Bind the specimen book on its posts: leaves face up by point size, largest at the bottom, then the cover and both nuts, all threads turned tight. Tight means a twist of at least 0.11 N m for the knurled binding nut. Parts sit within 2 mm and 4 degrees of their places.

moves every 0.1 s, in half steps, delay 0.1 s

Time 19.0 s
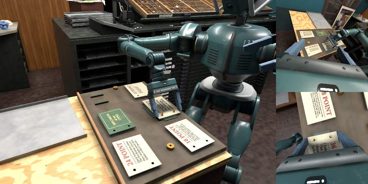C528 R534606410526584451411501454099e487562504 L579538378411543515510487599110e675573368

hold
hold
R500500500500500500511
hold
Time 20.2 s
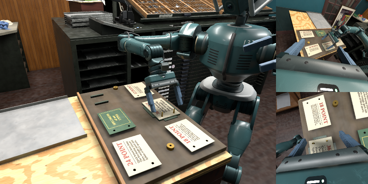C528 R531596403526583450411501454110e487559501 L579538378411543515510487599110e675573368

R449490394
R446494390496502499500
R446498390496504499500
R446502390496504499500
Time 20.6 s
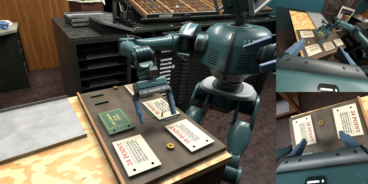C528 R520593380527581448411501455110e489559484 L579538378411543515510487599110e675573368

R447508394494502499500
R449510400494502501500
R458512418
R473510444498502502500
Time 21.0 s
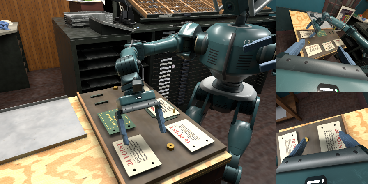C528 R509594358527579445410501456110e498560465 L579539378411543515510487599110e675573368

R482506465
R488504482
R495502491
R498502498500502500500
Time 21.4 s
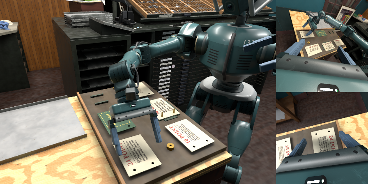C528 R506596351527579445410500456110e505560455 L579538378411543515510487599110e675573368

hold
hold
hold
hold
R504512488500500500497
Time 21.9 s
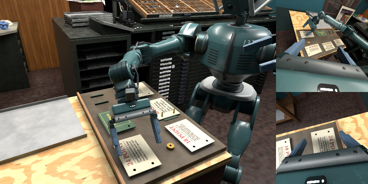C528 R506596351526579445410500457110e505560455 L579538378411543515510487599110e675573368

R509524479
R516532474
R513534478
R508530483
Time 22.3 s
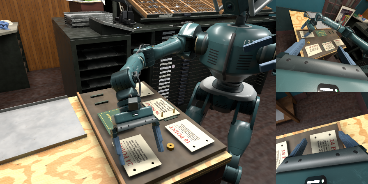C528 R508601346527579445410500457107e508562451 L579539378411543515510487599110e675573368

R503522490
R501512496
R500508498
hold
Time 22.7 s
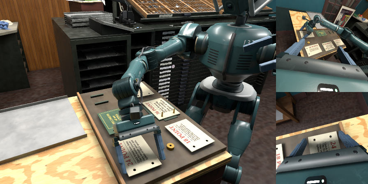C528 R509605344527579445410500457107e511564448 L579538378411543515510487599110e675573368

hold
hold
R500500500500500500489
hold
hold
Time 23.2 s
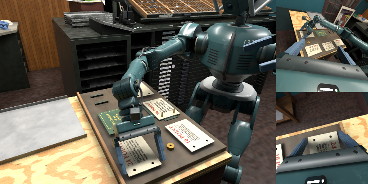C528 R509606344526579445410500457105e512564448 L579538378411542515510487599110e675573368

hold
R500488502
R501466504500500500494
R507452521
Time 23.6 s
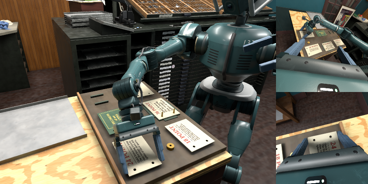C528 R509605344527579445410500457100e511563448 L579539377411543515510487599110e675573368

R520458549502500500500
R529470572504498501500
R538484594504498501500e436486590
R544496611506498501500e441486599
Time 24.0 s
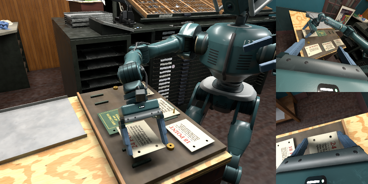C528 R512596354526580445410500457099e502560459 L579538378411542515510487599110e675573368

R545502617508496501500e453492595
R547502617510496503500e464492588
R547504617510496503500
R545504615510496503500
